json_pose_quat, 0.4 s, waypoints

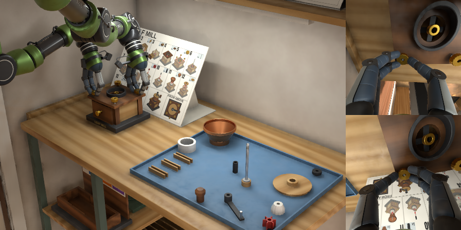R 608 65 120, 0 3 -100, 11 99 3, 20, tips 0 -19 143, 12 17 145, -12 20 146. L 495 174 119, 0 4 -100, -11 -99 -4, 13, tips 0 16 144, 12 -15 146, -12 -12 145. Base. Camera -571 -1283 880, 64 63 -44, 70 -72 -3
{"right": {"position": [0.608, 0.065, 0.120], "rotation": [0.001, 0.053, 0.998, 0.015], "gripper": 0.020, "thumb": [0.000, -0.019, 0.143], "index": [0.012, 0.017, 0.145], "middle": [-0.012, 0.020, 0.146]}, "left": {"position": [0.495, 0.174, 0.119], "rotation": [0.018, -0.998, 0.053, -0.001], "gripper": 0.013, "thumb": [0.000, 0.016, 0.144], "index": [0.012, -0.015, 0.146], "middle": [-0.012, -0.012, 0.145]}, "base": [0.000, 0.000, 0.000]}

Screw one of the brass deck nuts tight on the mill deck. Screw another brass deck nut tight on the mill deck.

{"right": {"position": [0.608, 0.064, 0.119], "gripper": 0.019, "index": [0.012, 0.015, 0.144]}, "left": {"position": [0.497, 0.174, 0.123], "rotation": [0.068, -0.986, -0.151, 0.013], "gripper": 0.020, "thumb": [0.000, 0.021, 0.144], "index": [0.012, -0.019, 0.146], "middle": [-0.012, -0.016, 0.145]}}
